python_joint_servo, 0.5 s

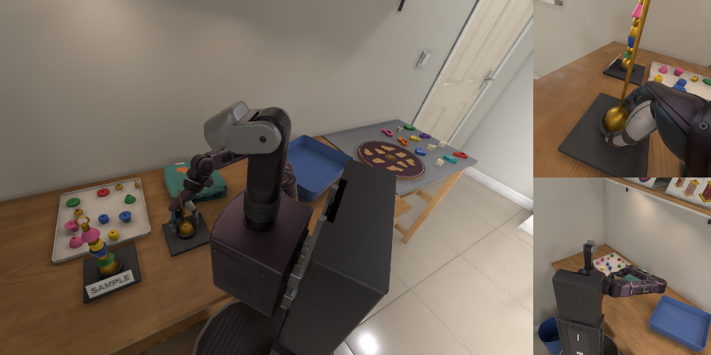R joints 75 65 -84 132 101 -46 14, 325 -66 39, -40 30 -87, 58 81 0, 35, tips 12 6 105, 12 72 106, 5 36 62, -8 34 54, -19 34 48. Torso joints 525. Base. Camera -62 280 656, 28 -72 -63, -90 -43 10
arm.servo_j([1.307, 1.140, -1.468, 2.311, 1.763, -0.801, 0.246])
arm.gripper.move(0.035)
arm.move_thumb(0.012, 0.006, 0.105)
arm.move_index(0.012, 0.072, 0.106)
arm.move_middle(0.005, 0.036, 0.062)
arm.move_ring(-0.008, 0.034, 0.054)
arm.move_little(-0.019, 0.034, 0.048)
torso.move(0.525)
base.move(0.000, 0.000, 0.000)

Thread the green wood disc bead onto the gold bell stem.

arm.servo_j([1.317, 1.138, -1.444, 2.251, 1.835, -0.837, 0.176])
arm.gripper.move(0.037)
arm.move_thumb(0.012, 0.005, 0.105)
arm.move_index(0.012, 0.073, 0.106)
arm.move_middle(0.005, 0.037, 0.062)
arm.move_ring(-0.008, 0.034, 0.055)
arm.move_little(-0.018, 0.033, 0.050)
